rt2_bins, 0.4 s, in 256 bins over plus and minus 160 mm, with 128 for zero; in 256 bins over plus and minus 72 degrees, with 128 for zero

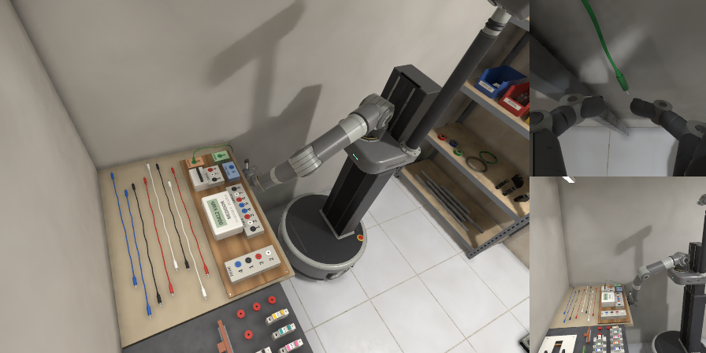R 538 -328 660, 18 -80 -58, -96 -2 -28, 29, tips 0 -27 158, 30 125 157, 0 25 160, -30 125 157. Base. Camera 958 675 1952, -34 -55 -76, -91 41 11

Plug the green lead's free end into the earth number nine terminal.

0 127 119 128 135 127 127 206 128 128 128 128 128 128 128 128 128 128 128 128 128 128 128
